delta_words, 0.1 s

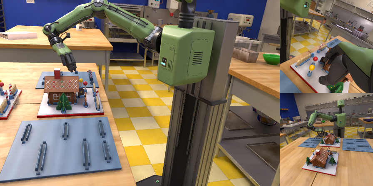R -325 344 1155, 28 96 -5, 52 -19 -83, 46, tips 15 17 125, 24 77 125, 6 77 125, -10 40 66. Base. Camera 471, 3 36 93, 100 -8 0

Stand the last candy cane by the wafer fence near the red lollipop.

R right 1 away 2 tipaway 0t500500500i501501500m500501500r500500500 B500500443
